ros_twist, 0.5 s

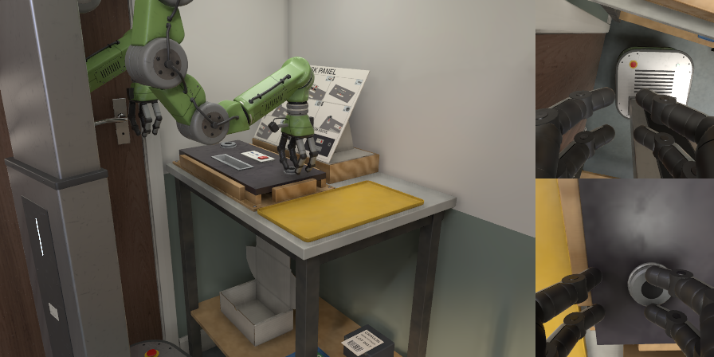R 440 -254 78, 1 0 -100, 24 97 0, 35, tips 18 -26 147, 18 25 146, -18 25 146, -18 -26 147. L 241 178 155, 0 0 -100, 0 -100 0, 16, tips 18 16 146, 18 -16 147, -18 -16 147, -18 16 147. Base. Camera -514 -1011 448, 70 64 -32, 67 -74 -1

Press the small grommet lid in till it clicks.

right_twist: {linear: {x: -0.002, y: 0.002, z: -0.011}, angular: {x: 0.00, y: 0.00, z: 0.00}}
right_gripper: {position: 0.038}
right_thumb: {thumb_x: 0.000, thumb_y: 0.000, thumb_z: 0.000}
right_index: {index_x: 0.000, index_y: 0.004, index_z: 0.001}
right_middle: {middle_x: 0.000, middle_y: 0.001, middle_z: 0.002}
right_ring: {ring_x: 0.000, ring_y: 0.000, ring_z: 0.000}
left_twist: {linear: {x: -0.002, y: 0.002, z: 0.000}, angular: {x: 0.00, y: 0.00, z: 0.00}}
left_gripper: {position: 0.017}
left_thumb: {thumb_x: 0.000, thumb_y: 0.000, thumb_z: 0.000}
left_index: {index_x: 0.000, index_y: 0.000, index_z: 0.000}
left_middle: {middle_x: 0.000, middle_y: 0.000, middle_z: 0.000}
left_ring: {ring_x: 0.000, ring_y: 0.000, ring_z: 0.000}
cmd_vel: {linear: {x: 0.000, y: 0.000}, angular: {z: 0.000}}
